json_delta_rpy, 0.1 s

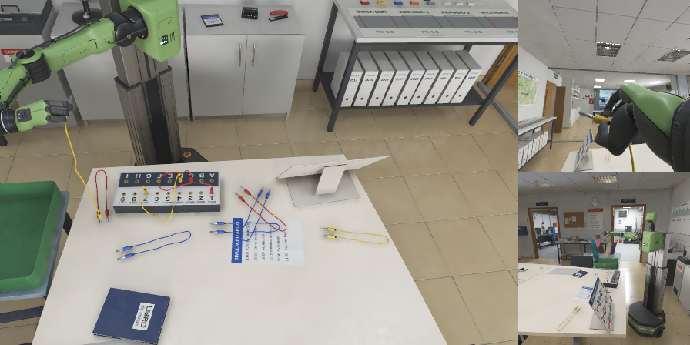R 368 -524 595, 14 86 -50, 67 29 69, 2, tips 19 34 106, 20 57 108, 7 46 62, -10 43 56. Base. Camera 1279 -783 1358, -39 50 -77, 72 68 8

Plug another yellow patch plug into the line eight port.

{"arm": {"grip": 0.00}}
